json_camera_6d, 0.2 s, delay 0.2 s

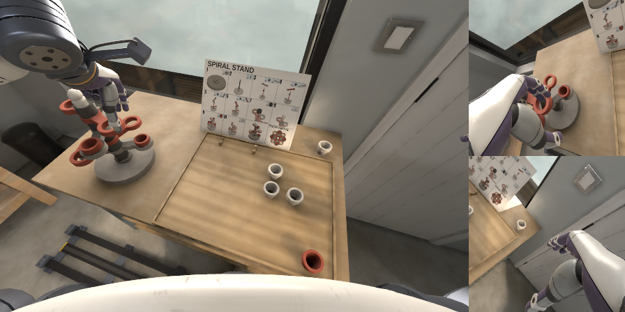R 450 10 302, 0 62 79, 0 -79 62, 96, tips 15 -12 123, 21 106 124, 4 106 125, -13 107 122, -28 104 102. L -266 -93 412, -13 66 74, 29 74 -61, 63, tips 14 -8 124, 24 -86 126, 6 -86 126, -10 -41 66, -22 -39 60. Base. Head 0 52. Camera 593, 0 -62 -79
{"right": {"position": [0.450, 0.010, 0.302], "rotation": [-1.000, 0.000, 0.001, 0.001, -0.788, 0.616], "gripper": 0.096, "thumb": [0.015, -0.012, 0.123], "index": [0.021, 0.106, 0.124], "middle": [0.004, 0.106, 0.125], "ring": [-0.013, 0.107, 0.122], "little": [-0.028, 0.104, 0.102]}, "left": {"position": [-0.266, -0.093, 0.412], "rotation": [0.949, -0.134, 0.287, 0.288, 0.738, -0.610], "gripper": 0.063, "thumb": [0.014, -0.008, 0.124], "index": [0.024, -0.086, 0.126], "middle": [0.006, -0.086, 0.126], "ring": [-0.010, -0.041, 0.066], "little": [-0.022, -0.039, 0.060]}, "base": [0.000, 0.000, 0.000], "head": [0.000, 0.908]}

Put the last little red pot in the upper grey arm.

{"right": {"position": [0.450, 0.010, 0.303], "rotation": [-1.000, 0.000, 0.001, 0.001, -0.788, 0.616], "gripper": 0.096, "thumb": [0.015, -0.012, 0.123], "index": [0.021, 0.106, 0.124], "middle": [0.004, 0.106, 0.125], "ring": [-0.013, 0.107, 0.122], "little": [-0.028, 0.104, 0.102]}, "left": {"position": [-0.156, -0.091, 0.392], "rotation": [0.992, 0.109, 0.058, -0.046, 0.758, -0.651], "gripper": 0.063, "thumb": [0.015, -0.008, 0.124], "index": [0.024, -0.086, 0.126], "middle": [0.006, -0.086, 0.126], "ring": [-0.010, -0.041, 0.066], "little": [-0.021, -0.039, 0.059]}, "base": [0.000, 0.000, 0.000], "head": [0.000, 0.908]}
